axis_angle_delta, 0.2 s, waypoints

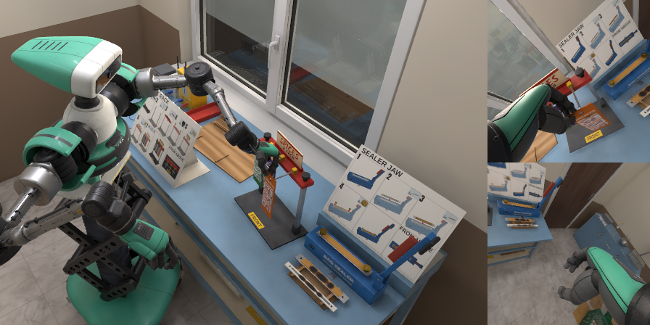R 436 -452 461, 0 0 -100, 100 1 0, 38, tips 15 21 124, 23 73 126, 6 73 125, -10 40 66, -21 39 59. L 616 69 325, 7 0 -100, -72 -69 -5, 0, tips 15 -39 124, 24 -51 125, 6 -52 125, -10 -43 56, -22 -42 51. Base. Camera 740 -1002 1317, -14 73 -66, 97 23 4

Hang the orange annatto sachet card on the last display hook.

right position: 0.0 0.0 0.0; thumb: 0.0 0.0 0.0; middle: 0.0 0.1 0.0; ring: 0.0 0.0 0.0; little: 0.1 0.0 -0.1
left position: 0.8 0.9 -0.2; rotation: 0.78 -0.50 0.37 1.0; thumb: 0.0 -1.4 -0.5; index: -0.2 0.7 -0.3; middle: -0.1 0.7 -0.4; ring: 0.0 0.1 0.0; little: 0.0 0.0 0.0
